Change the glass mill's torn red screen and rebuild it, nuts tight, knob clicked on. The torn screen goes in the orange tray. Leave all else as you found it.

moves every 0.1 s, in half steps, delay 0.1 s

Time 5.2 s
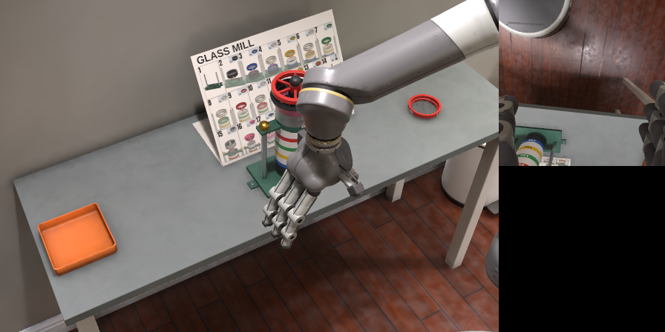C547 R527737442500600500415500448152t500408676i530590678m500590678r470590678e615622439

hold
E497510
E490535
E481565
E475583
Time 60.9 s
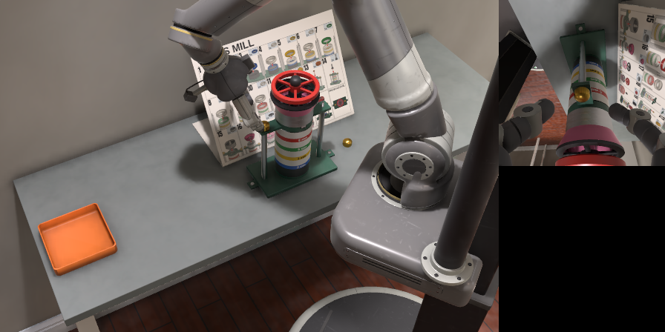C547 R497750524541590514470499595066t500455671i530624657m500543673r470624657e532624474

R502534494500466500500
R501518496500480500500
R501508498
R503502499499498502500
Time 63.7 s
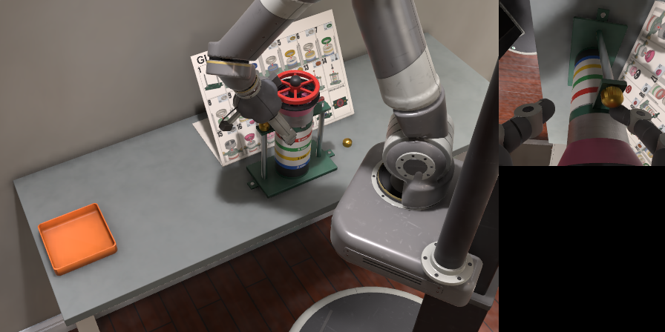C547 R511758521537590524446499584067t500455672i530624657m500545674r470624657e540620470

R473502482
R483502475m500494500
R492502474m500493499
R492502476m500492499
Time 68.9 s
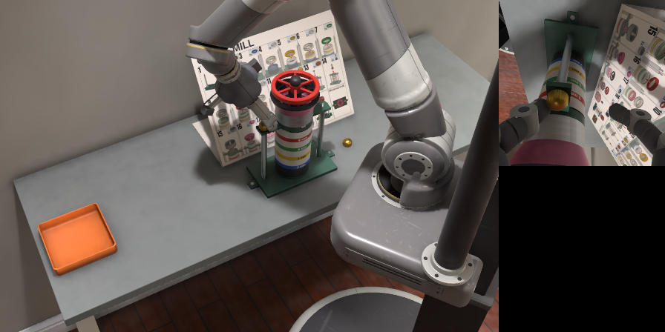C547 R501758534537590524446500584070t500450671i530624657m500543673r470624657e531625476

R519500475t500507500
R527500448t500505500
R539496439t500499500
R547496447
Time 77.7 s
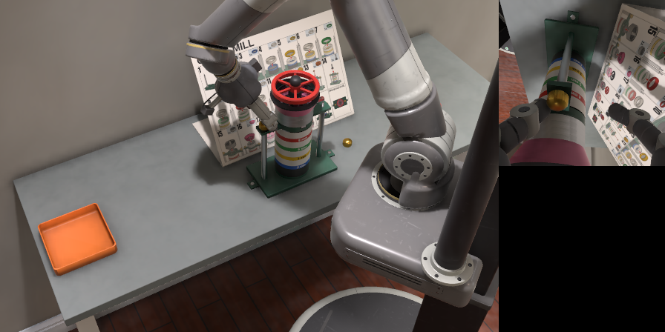C547 R501758534537590524446500584070t500450672i530624657m500543674r470624657e531625477

R518502474t500507500
R527502448t500503500
R540498440t500500499
R545494446t500498500
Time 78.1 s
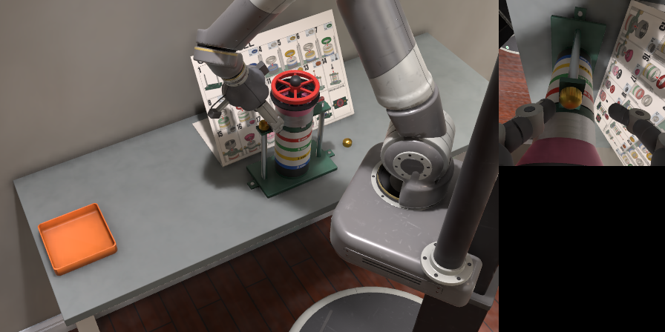C547 R506758529537590524445500584063t500457672i530624657m500543674r470624657e535623474

R526496463
R500498481
R484500492t500499500
R474500495
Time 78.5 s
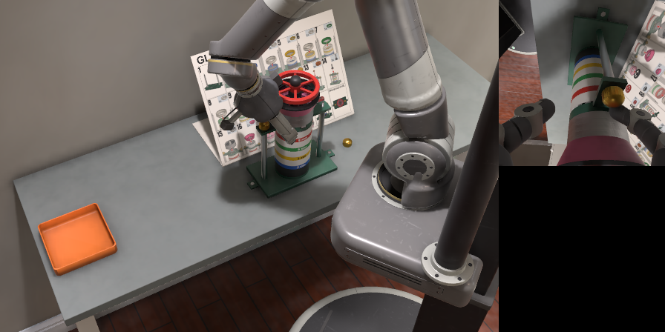C547 R511757521536590525445499584066t500455672i530624657m500544674r470624657e541620470

R470502489
R473502482m500495499
R483500475
R493500472m500492499
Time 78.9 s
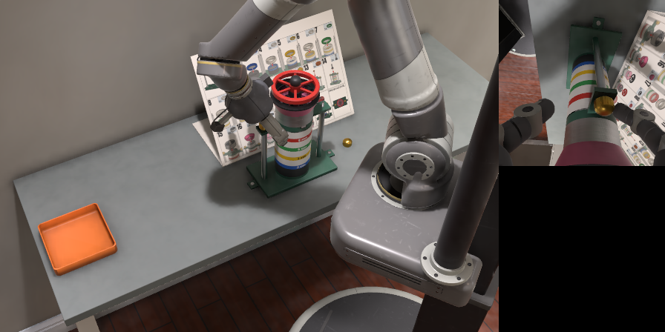C547 R506757519537590524445499584071t500455672i530624657m500549674r470624657e538621470

R492502476m500491499
R485502488m500490499
R470504523m500490499
R459506555m500497500
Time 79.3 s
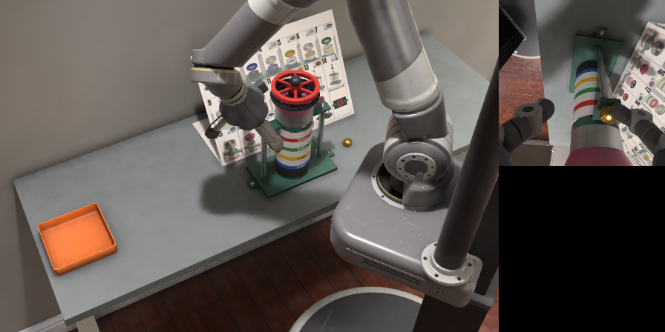C547 R503757514536590525445499584065t500454672i530624657m500543673r470624657e537621469

R471506545m500502500
Rm500504501
Rm500504500
hold
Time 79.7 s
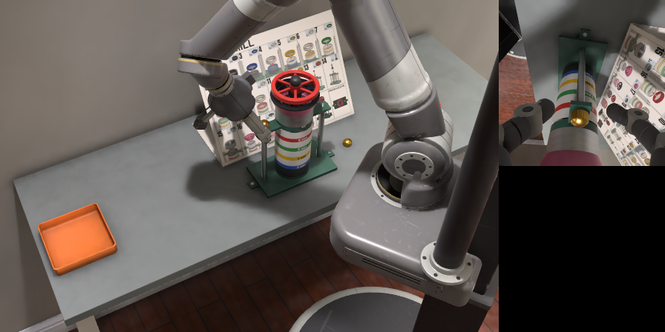C547 R497758522537590524445500584063t500455671i530624657m500541673r470624657e531624473

R497500508m500501500
R482498532
R468498554
R481500546
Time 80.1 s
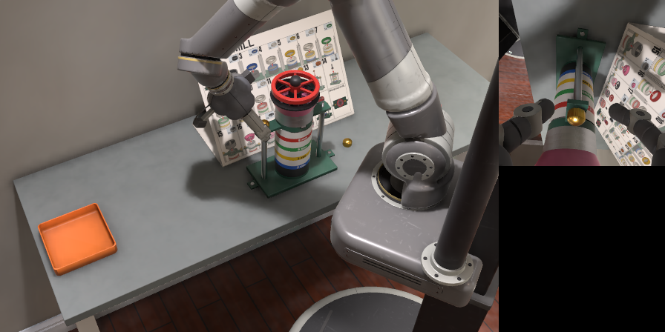C547 R496758525537590524445500584066t500454672i530624657m500544673r470624657e530625474

R507500522
R522498504
R529500502
R531502509
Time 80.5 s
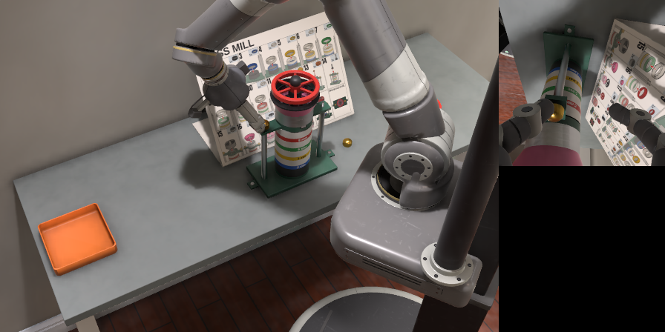C547 R495758531537590524446500584067t500454671i530624657m500544674r470624657e529626476

R531502515t500502500
R522502521t500504500
R517502523t500506500
R515502518
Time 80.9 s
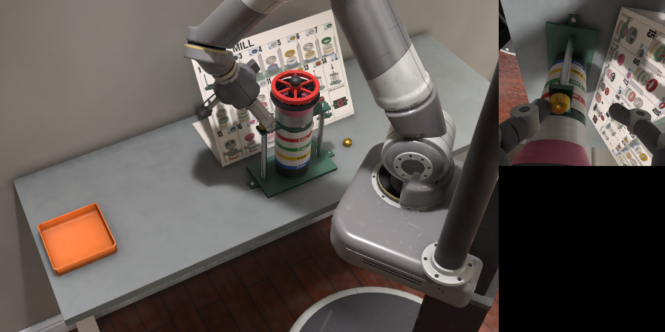C547 R500758532537590524446500584070t500450672i530624657m500544674r470624657e531625476

R514500503t500508499
R518500474t500507499
R527502448t500504499
R540498440t500499500
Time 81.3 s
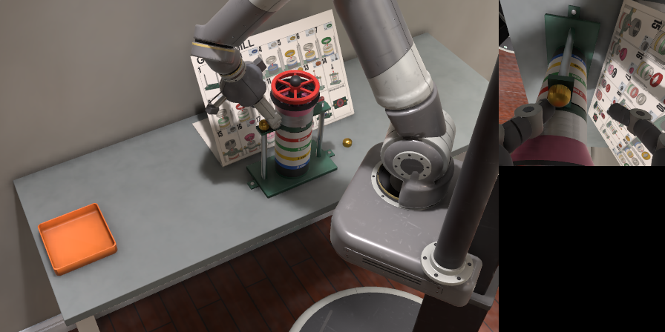C547 R504758532537590524445500584064t500456671i530624657m500544674r470624657e533624476

R545494446t500497500
R526494463
R501498479
R482502491
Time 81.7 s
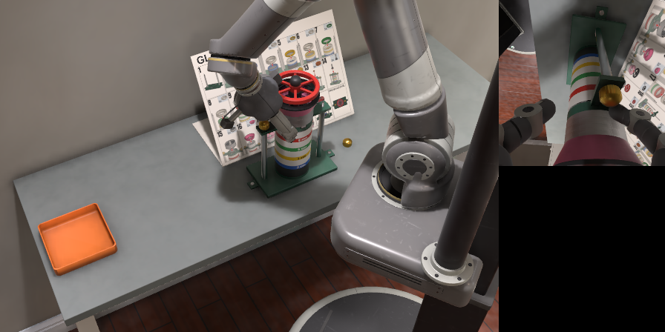C547 R512757521536590525445499583065t500455671i530624657m500544674r470624657e541620470

R473502497
R470502489
R474502482m500495499
R485500476m500493499
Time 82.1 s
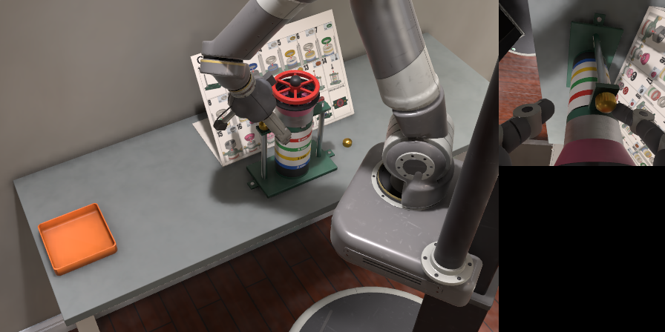C547 R507757520537590524446499584071t500455671i530624657m500548674r470624657e539621470

R493500472m500492499
R492502476m500490499
R485502488m500490499
R470506525m500491499
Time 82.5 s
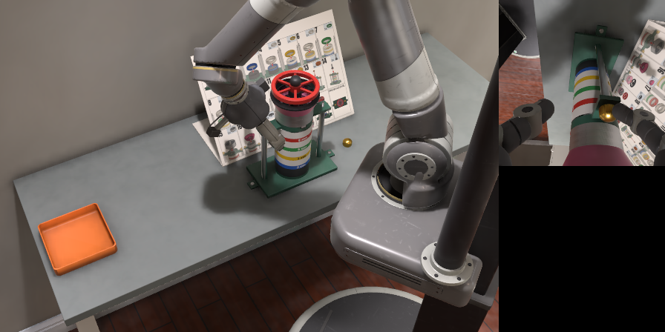C547 R504757515536590525445499583069t500454671i530624657m500547674r470624657e538621469

R457508561m500499500
R454504575m500503500
R460498571m500504501
R482496545
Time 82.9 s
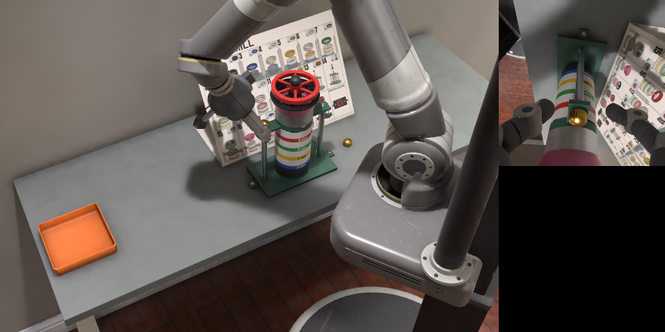C547 R496758525537590524445500584062t500455671i530624657m500540673r470624657e530625474

R506498519
R522498504m500501500
R529500502
R529502508t500501501
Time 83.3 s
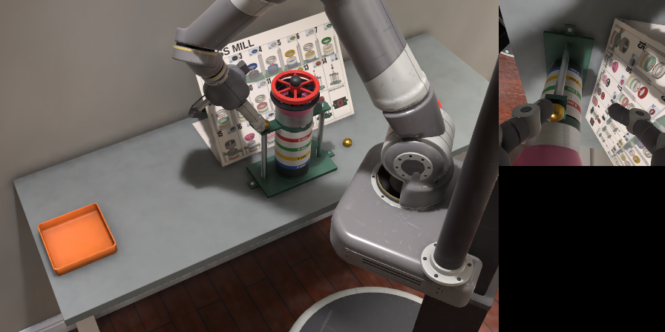C547 R495757531537590524446500584066t500453671i530624657m500543674r470624657e529626476

R524502515
R519500519t500505500
R514500520t500507500
R514500515t500508499
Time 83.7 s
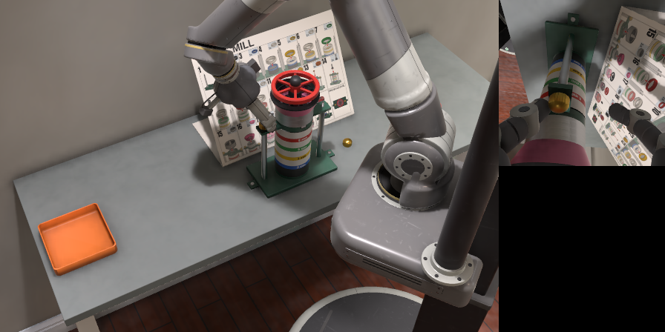C547 R500758533537590524445500584071t500450672i530624657m500543674r470624657e531625476

R514502503t500508499
R518502473t500506499
R521502452
R515502465t500499500
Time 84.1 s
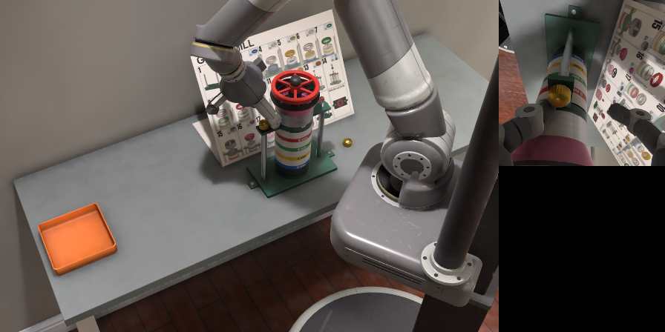C547 R504758532537590524445500584064t500457671i530624657m500543674r470624657e533624475

Rt500497500
hold
R502500501
Rt500501497m500496494
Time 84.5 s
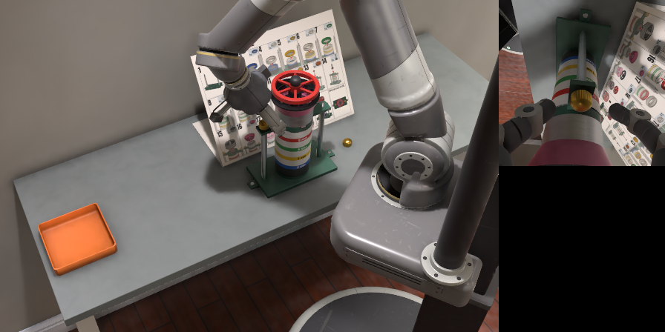C547 R506758528536590524445500584064t500456671i530624657m500543674r470624657e535623474

R501498498496498505500t500508491m500488486
R496498499492496510500t500512487
R498498499491494514500m500490492
R498498499490494516500t500506494m500498498
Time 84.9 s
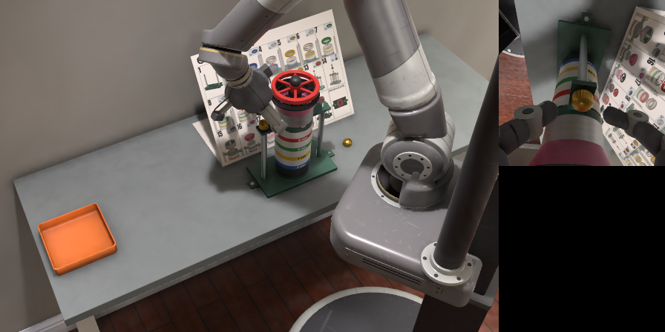C547 R506758528533592522444500583048t500462664i530624657m500533662r470624657e538622474

R497498497488492515500t500503498m500495500
R496498499488492515500t500502500
R498498499488494515500t500493506m500498500
R499500497488496515500t500503501m500499500
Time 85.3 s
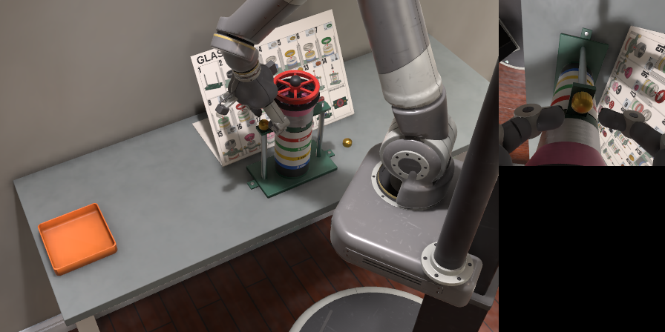C547 R505758527521596516439500579036t500469657i530624657m500528660r470624657e544620474

R499502497488496515500t500503500
R498504499488496515500
R500504500489496513500
R500504500489496513500
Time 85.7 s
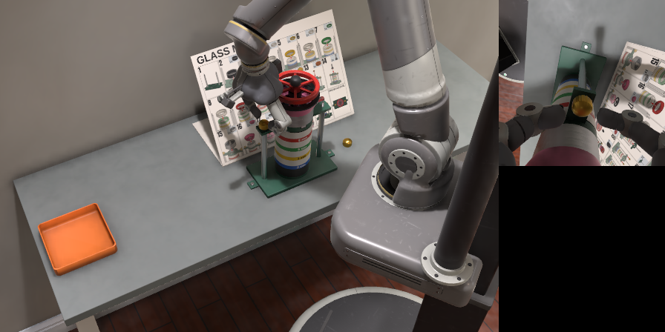C547 R504758526510599508436500577034t500470658i530624657m500527660r470624657e548618476

R498504499489498513500
R500502500492498510500
R500500500495498507500
hold
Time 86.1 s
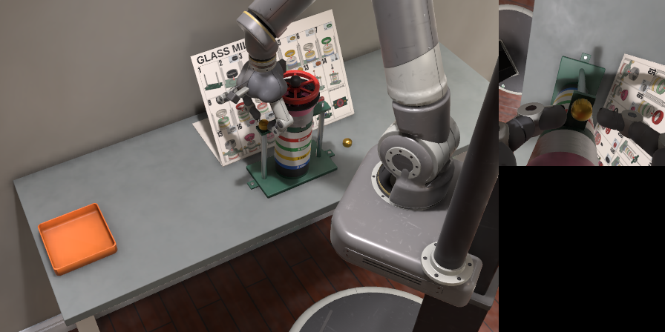C547 R504759526501600501434500575033t500471658i530624657m500527660r470624657e551618477

hold
Rt500504500m500496500
Rt500511500m500488500
Rt500511500m500488500
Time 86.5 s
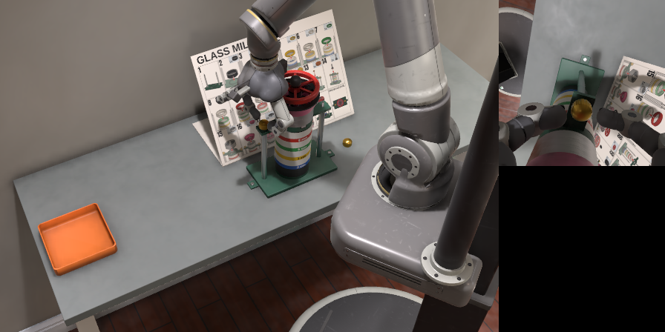C547 R503759526500600500434500575032t500471658i530624657m500526660r470624657e551618477

Rt500510500m500494500
Rt500497499m500499499
Rt500498498i500499501m500496497r500498502
Rt500499497i500495504m500492496r500493506
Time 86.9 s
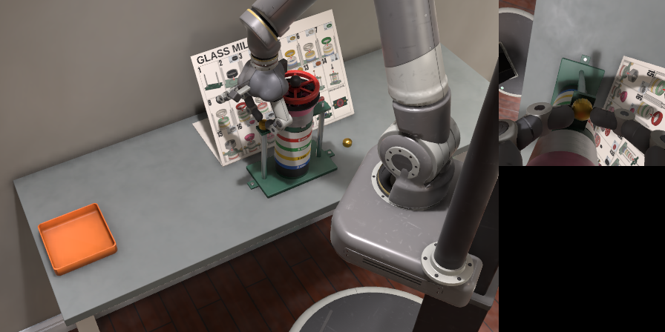C547 R504759526500600500434500575017t500479659i530624657m500519661r470624657e551618477

Rt500501498i500491507
Rt500502498i500492507m500493497r500492506
Rt500505498i500492506m500491496r500492506
Ri500492506r500492506
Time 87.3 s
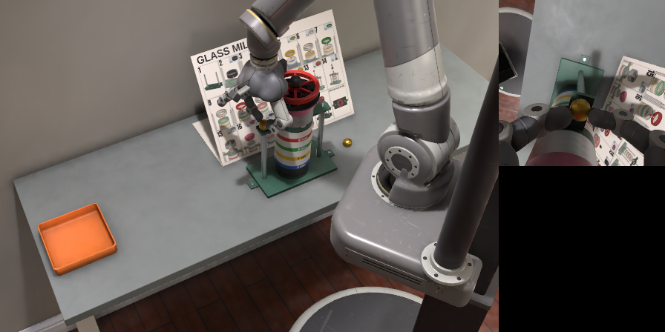C547 R503759526500600500434500575017t500477657i530617663m500517660r470618663e551618478

Ri500492505r500492505
Ri500492505r500492505
Ri500493505m500491496r500492505
R501496498i500492504r500492505
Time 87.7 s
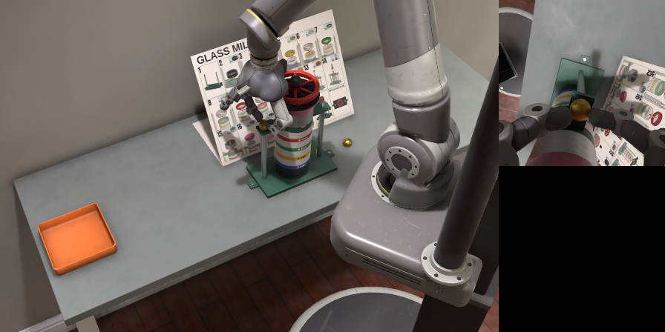C547 R503759526500600500434500575017t500477658i530608670m500518660r470608669e551618477

R501492498i500495502r500492505
R501490498t500504498i500500499r500494503
R500490500i500497501
R500488500i500494503
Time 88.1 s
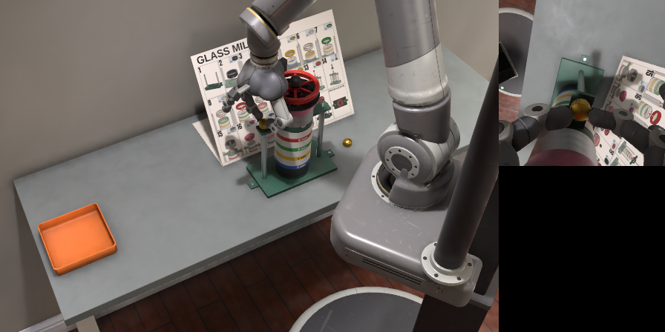C547 R503758526500600500434500575017t500477658i530601673m500518660r470599675e552618477

R503488499r500498501
R500490500
hold
R500498500
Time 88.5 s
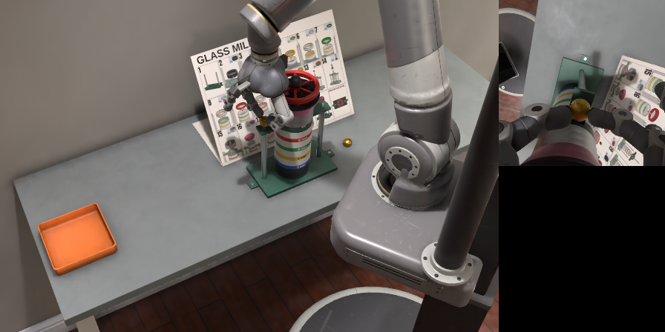C547 R504756526500600500434500575017t500477658i530596676m500517660r470596676e553617476

hold
hold
R487498502
R472498501502500501500
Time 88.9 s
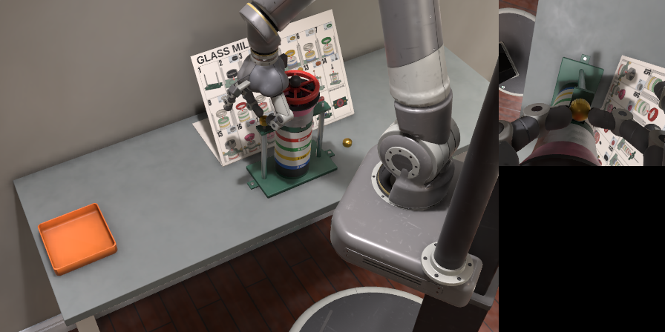C547 R504755526500600500434500575017t500477658i530595676m500517660r470596676e553617475

R458498500
R449502494503498503500
R457522476503496503500
R471544458503492503500
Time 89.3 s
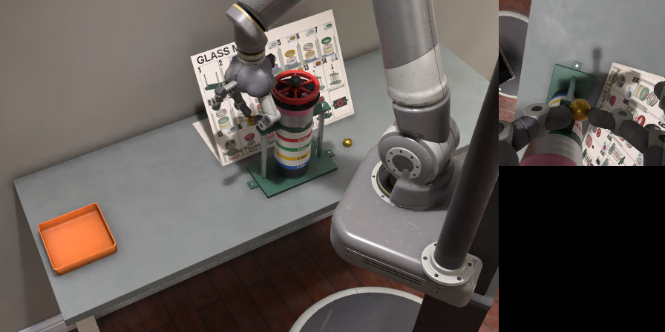C547 R495755526499600502433498575017t500477658i530595676m500517660r470596676e549618477

R473566444503488503500
R470582442503484503500
R458590468503482503500
R451592501501482503500
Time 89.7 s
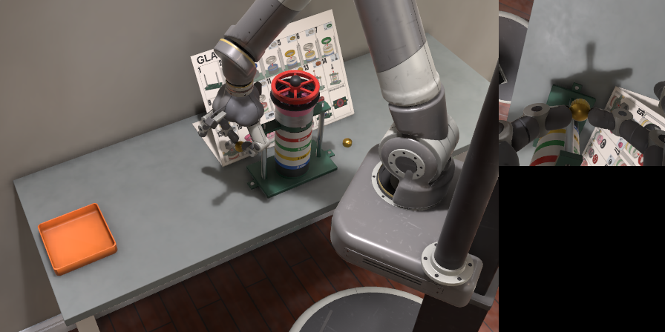C547 R488769515497600504427495568017t500477658i530595676m500517660r470596676e540622479

R446588538501482504500
R444582561502484505500
R453574560502486505500
R466564547502490505500
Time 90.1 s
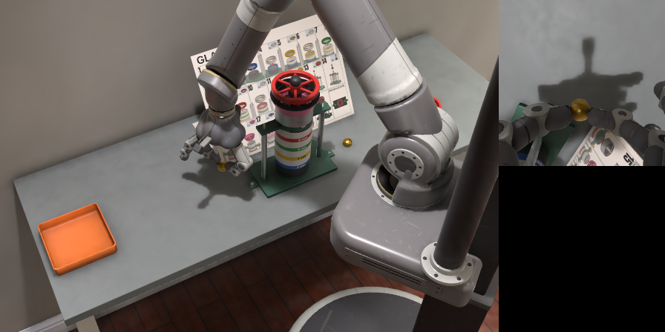C547 R476789521495600504419494558017t500477658i530595676m500517660r470596676e522635491

R481556529502494505500
R493550513
R499536504
R499522502
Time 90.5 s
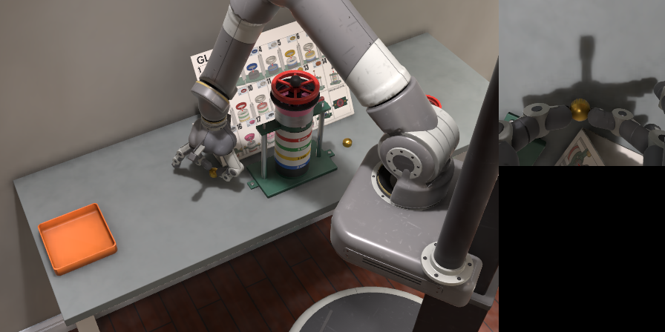C547 R471803527493600504416492554017t500477658i530595676m500517660r470596676e514646500

R502516501501500503500
R502514501
R502508501
hold
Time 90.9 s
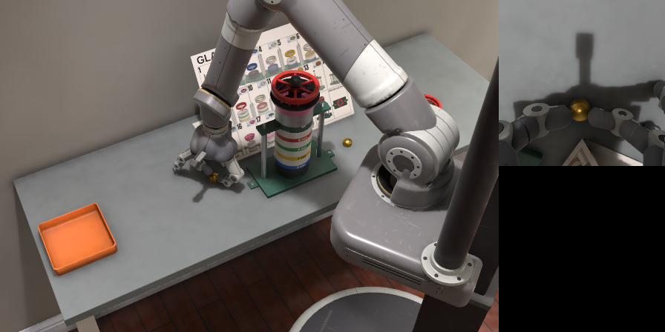C547 R471807528492600505416491554017t500477658i530595676m500517660r470596676e512649501

R500502500
hold
Rt500503499m500494497
R500502500500502500500t500501500m500498499
